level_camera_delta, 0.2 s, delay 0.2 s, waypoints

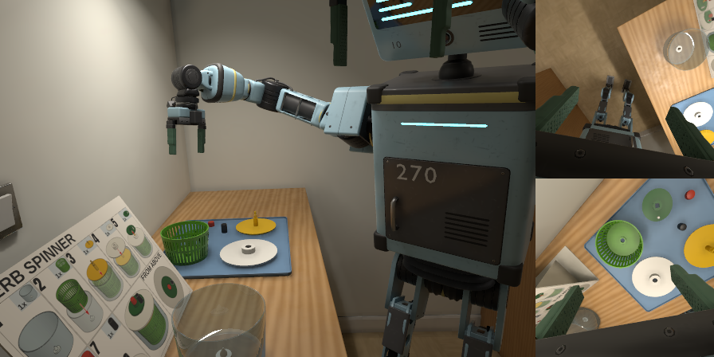R -248 165 1016, -7 99 -12, 49 14 86, 110. L 144 -36 444, 0 100 -1, -75 0 66, 110. Base. Camera 493, -1 25 97, 100 5 0

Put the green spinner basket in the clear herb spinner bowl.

R484597494505524492500 L501499500501500500500 B500500500
